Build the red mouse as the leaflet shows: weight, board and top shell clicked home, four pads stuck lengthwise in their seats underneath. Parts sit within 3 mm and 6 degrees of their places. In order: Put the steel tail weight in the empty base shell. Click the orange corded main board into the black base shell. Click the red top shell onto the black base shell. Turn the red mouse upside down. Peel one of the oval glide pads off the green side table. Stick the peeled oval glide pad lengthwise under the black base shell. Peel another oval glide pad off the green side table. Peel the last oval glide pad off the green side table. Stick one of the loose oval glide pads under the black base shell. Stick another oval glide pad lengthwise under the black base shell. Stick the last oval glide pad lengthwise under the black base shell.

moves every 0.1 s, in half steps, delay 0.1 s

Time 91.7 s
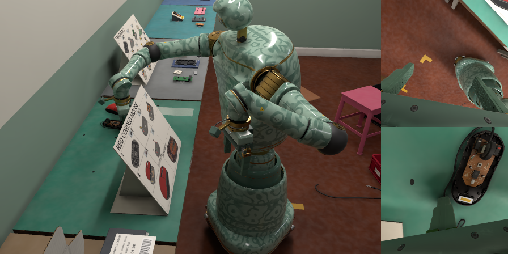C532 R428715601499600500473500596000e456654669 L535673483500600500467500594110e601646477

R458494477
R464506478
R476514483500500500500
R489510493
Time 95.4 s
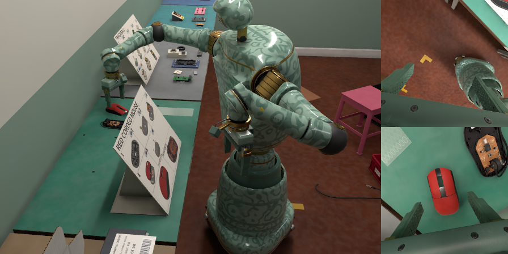C532 R412705644500600499449499414084e462638696 L535673483500600500467500594110e602646477

hold
hold
R500512500
R500524500502502500494
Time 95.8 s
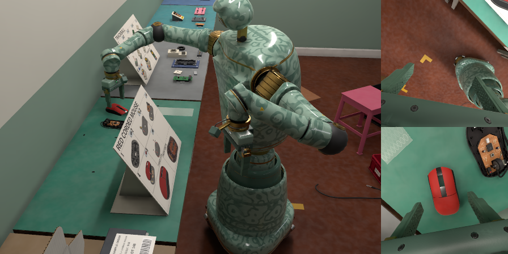C532 R412706644500600499450499414084e462639696 L535673483500600500467500594110e602646477

R500536500
R502540500500502500497
R502534500
R500522500
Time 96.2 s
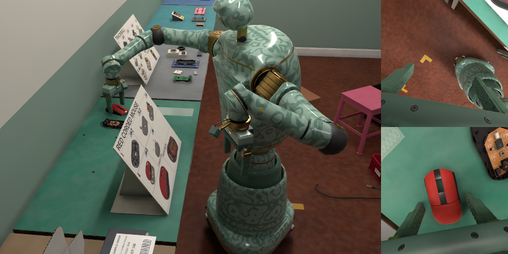C532 R412714644500600500449500414076e462642695 L535673483500600500467500594110e601646477

R500510500
R502502500500500500472
hold
hold
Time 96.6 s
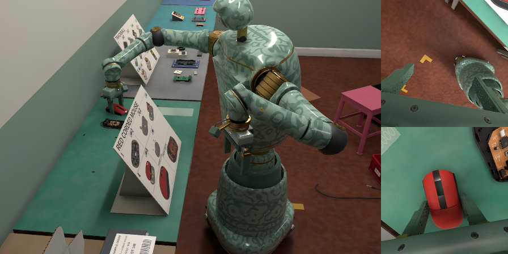C532 R412716644500600500449500414057e461644694 L535673483500600500467500594110e601646477

hold
hold
R500498502500500500492
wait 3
R500486500500508500500
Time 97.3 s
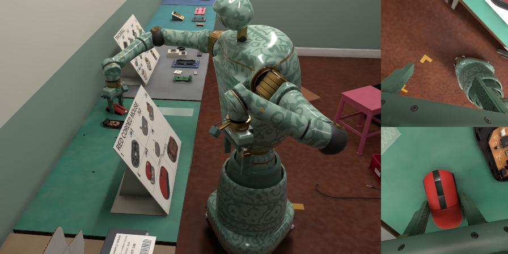C532 R412716644500600500449500414056e461644695 L535673483500600500467500594110e601646477

R500472500500522500500
R502466498500544500500
R502466496500564500500
R503464494500576500500
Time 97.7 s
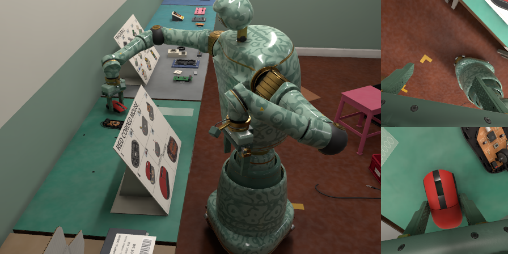C532 R412712644500600500439500421056e462642695 L535673483500600500467500594110e601646477

R505466491500578500500
R508470485500576500500
R508474479502578500500
R511480475502578500500
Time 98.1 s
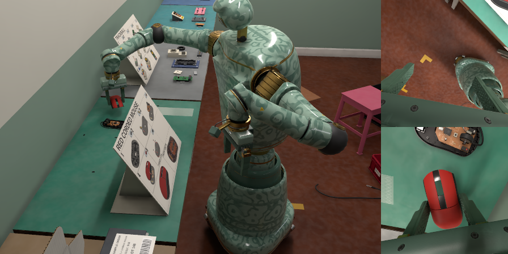C532 R413705642500600499404500473056e462640695 L535673483500600500467500594110e601646477

R513484471500576500500
R516488470500578502500
R516492470500578502500
R516494470500578500500
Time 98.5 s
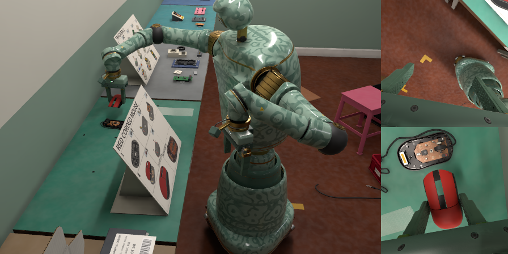C532 R415701636500600500405500531056e461640693 L535673483500600500467500594110e601646477

R514496469500578500500
R514498469500578500500
R516500470500578500500
R516502470500578500500
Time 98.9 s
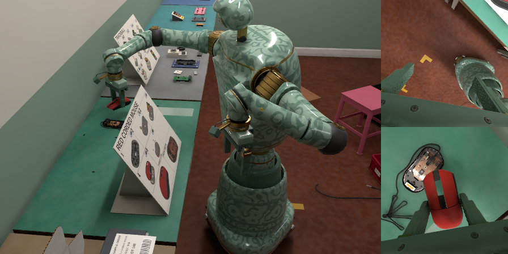C532 R419700629500600500438500578056e460642690 L535673483500600500467500594110e601646477

R516506470500578500500
R513510471500576500500
R511514475500574500500
R508518485500556500500
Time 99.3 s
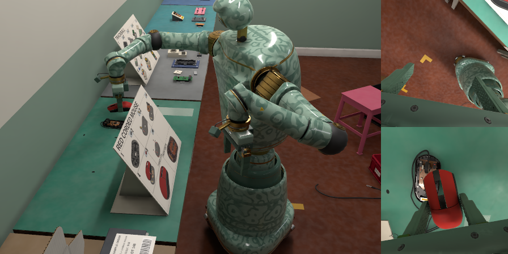C532 R422702622500600500492500600056e458646686 L535673483500600500467500594110e601646477

R504522496500536500500
R500512500500516502500
hold
R502498500500500500500
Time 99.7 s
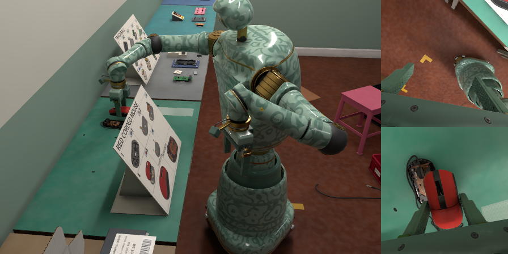C532 R423706620500600500522500598056e458649684 L535673483500600500467500594110e601646477

hold
R498500500
R487502490
R476506477
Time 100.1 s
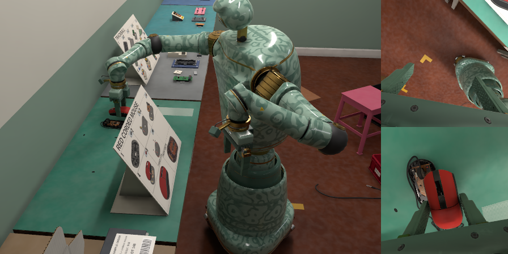C532 R422706620500600500522500598056e458649684 L535673483500600500467500594110e602646477

R467514468
R463522468
R476524479
R493522493
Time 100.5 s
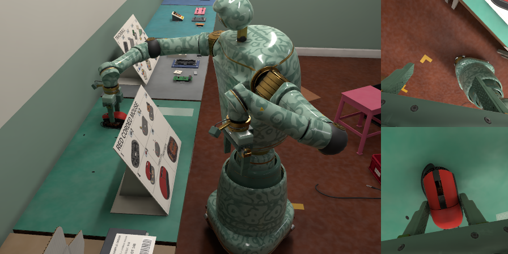C532 R415709613501600500522500598056e456651675 L535673483500600500467500594110e602646477

R500520500
R500516500
R500508500
hold
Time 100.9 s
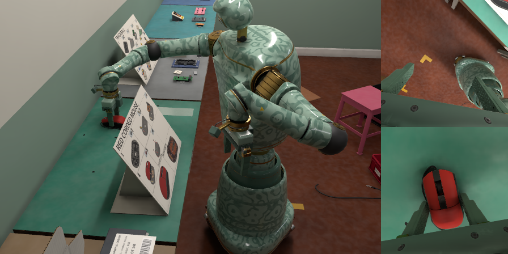C532 R415714613500600500522500598058e457653673 L535673483500600500467500594110e601646477

hold
R502508500
R502516500
R502518500
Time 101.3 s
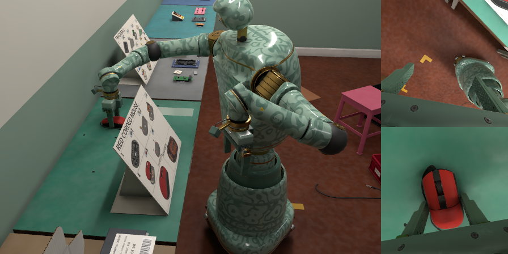C532 R415715613500600500522500598059e457654673 L535673483500600500467500594110e602646477

R502522502
R502524502
hold
hold
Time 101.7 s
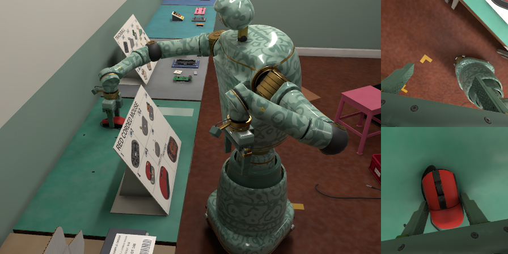C532 R415715613500600499522501598059e457654673 L536673484500600500467500594110e602646477

hold
R500508500
R500496500
R500478500
R500462500
R502460500
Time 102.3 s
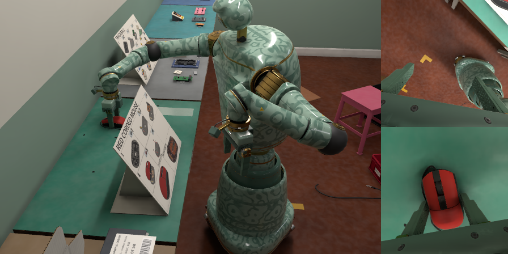C532 R415714613500600500522500598059e456653673 L535673483500600500467500594110e601646477

R502468500
R500484500
R500492500
hold
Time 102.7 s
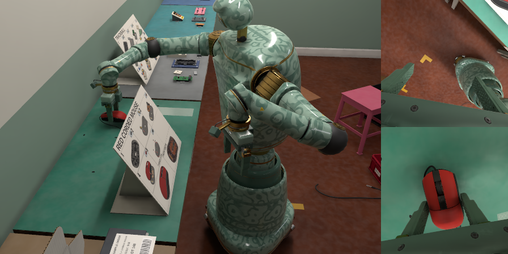C532 R415707613500600500522500598059e456650674 L535673483500600500467500594110e602646477

hold
hold
hold
B498503497
B496510493
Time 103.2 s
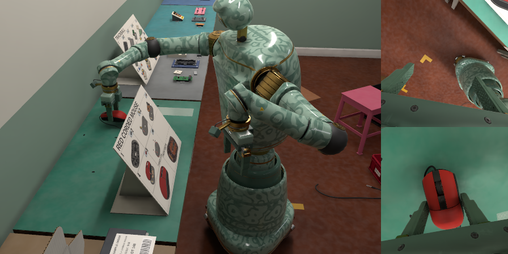C532 R415707613500600500522500598059e456650674 L535673483500600500467500594110e601646477

R502498500 B493518488
B489524483
B487530478
B485535474
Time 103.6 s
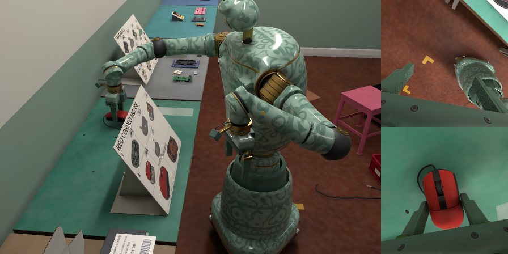C532 R421707613500600500526500597059e464650672 L536673478500600500471500596110e602646470

B483540471
B482544469
B481546467
B481546467
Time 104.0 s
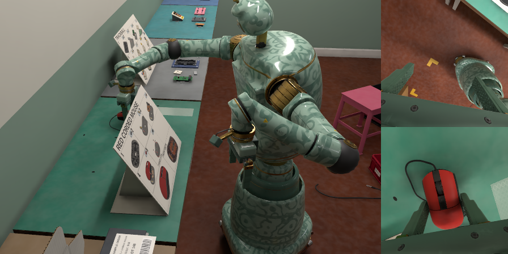C532 R434707613500600500534500594059e481650668 L537673468500600500480500598110e602646455

B481545468
B482544468
R502498500 B483541471
B484537474
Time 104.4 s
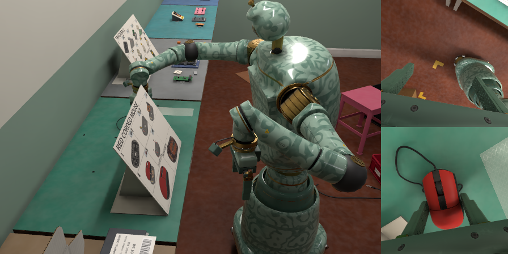C532 R449707611500600500543500590059e501650661 L536673457500600500490500599110e600646437

B486532477
B489526481
B492520486
B495513491
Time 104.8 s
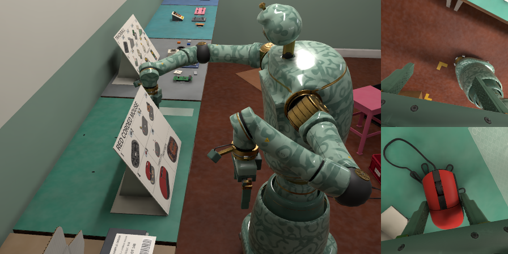C532 R458707609500600500549500587059e514650655 L536673450500600500496500600110e597646425

hold
hold
hold
hold
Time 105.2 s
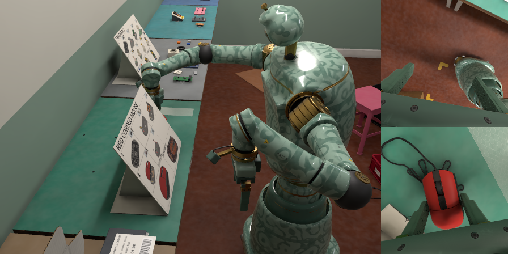C532 R459707608500600500550500587059e517650654 L535672449500600500497500600110e597646422

hold
hold
hold
R518498499500494500500
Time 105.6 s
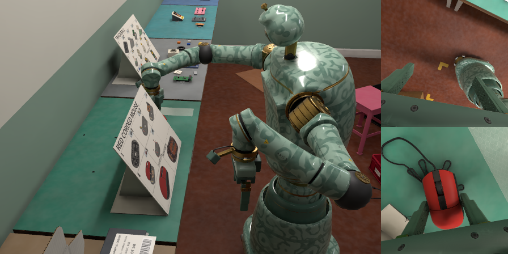C532 R459707608500600500550500587059e517650654 L535673448500600500497500600110e597646422

R540498498500486500500
R565498498500478500500
R585500496498470500500
R595504494498466498500
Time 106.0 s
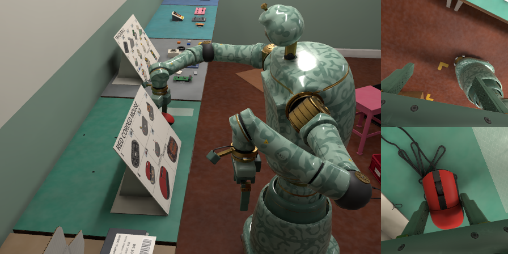C532 R470707608499600500539500592059e520650659 L535673448500600500497500600110e597646422

R597510493500466498500
R578520495500472498500
R558530497500476498500
R530532498500484498500
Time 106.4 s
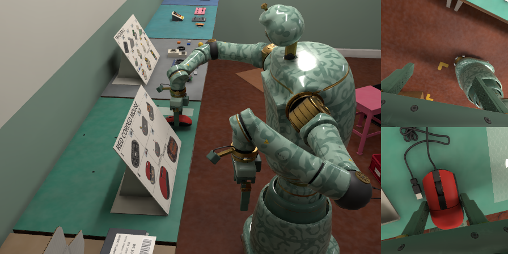C532 R488711607499600499517501599059e527651669 L535673448500600500497500600110e597646422

R510526500500492498500
R502514500
R502504500500498500533
hold
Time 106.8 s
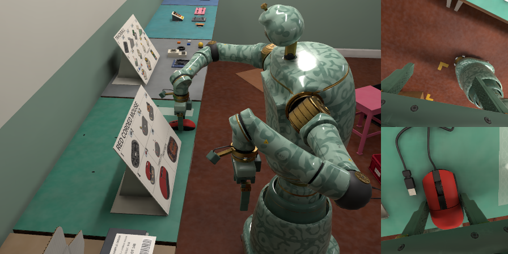C532 R490715607500600499511501599059e528653670 L535673448500600500497500600110e597646422

hold
hold
hold
hold
R502476500500498502500
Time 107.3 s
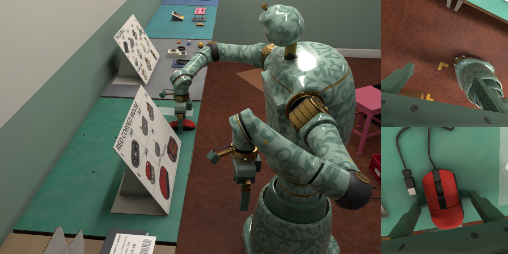C532 R490715607500600499510501599092e528654670 L535673448500600500497500600110e597646422

R504454499501494504500
R502444500501472514500
R500444500499448527500
R500456500495436536500
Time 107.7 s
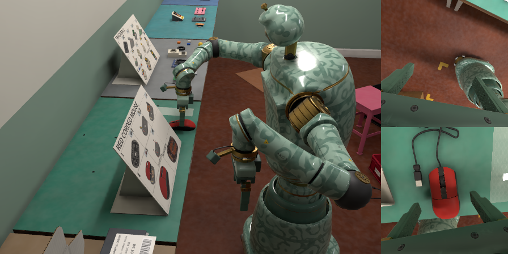C532 R491706606492600499495501600092e528649671 L535673448500600500497500600110e597646422

R502468500491434538500
R500474502484432542500
R500478502476434543500
R502480502468438543500
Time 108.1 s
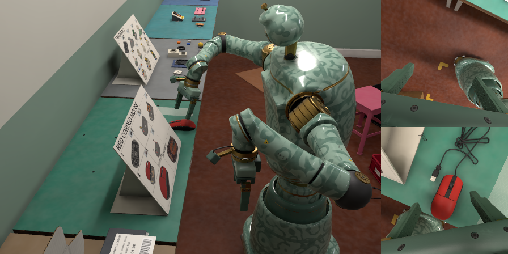C532 R491699607468592479447500585092e539647682 L535673448500600500497500600110e597646422

R504482499461444542500
R504482497453458542500
R502480500447470541500
R498484502457486533500
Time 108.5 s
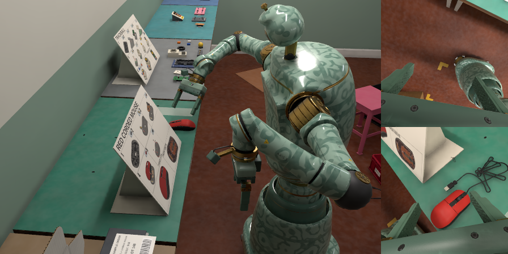C532 R491695606457567440419501559092e560650694 L535673448500600500497500600110e597646422

R497492505473498519500
R498498500483502509500
R500498500487502509500
R502498500487502509500
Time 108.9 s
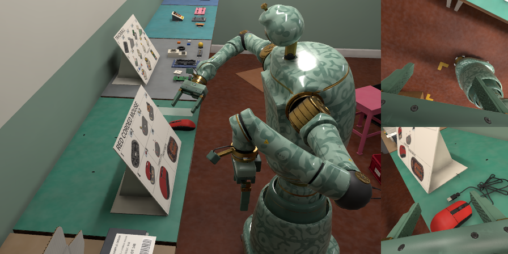C532 R491694606451548427417500556092e568650696 L535673448500600500497500600110e597646422

R502498500485502509500
R502498500485502509500
R502496498487502509500
R500496498489502508500
